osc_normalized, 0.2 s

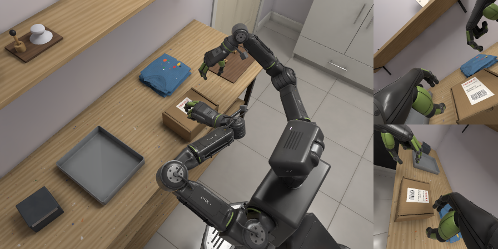R 533 -281 1011, 0 0 -100, 59 81 1, 50, tips 16 14 124, 24 79 125, 7 79 126, -10 40 66, -21 39 59. L 468 -57 1004, 55 -3 -83, -83 0 -56, 50, tips 15 -14 124, 24 -80 125, 6 -79 125, -10 -40 66, -22 -39 59. Base. Camera 57 583 2015, 33 -47 -82, -80 -60 3

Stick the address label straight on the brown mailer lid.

[0.000, 0.000, 0.000, 0.000, 0.000, 0.000, -0.06, 0.000, 0.000, 0.000, 0.000, 0.000, 0.000, 0.000, 0.000, 0.000, 0.000, 0.000, 0.000, 0.000, 0.000, 0.000, 0.000, 0.000, 0.000, 0.000, 0.000, 0.000, -0.05, 0.000, 0.000, 0.000, 0.000, 0.000, 0.000, 0.000, 0.000, 0.000, 0.000, 0.000, 0.000, 0.000, 0.000, 0.000, 0.000, 0.000, 0.000]
